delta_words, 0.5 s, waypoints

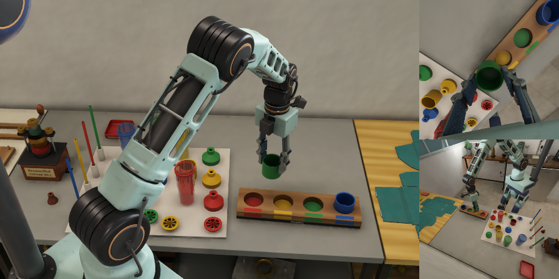R 149 895 982, 0 100 0, 75 0 -66, 54. Base. Camera 1058, -2 64 77, 100 3 0

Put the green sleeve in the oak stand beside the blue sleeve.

R right 109 down 40 near 41 cw 8 tipright 1 close 4
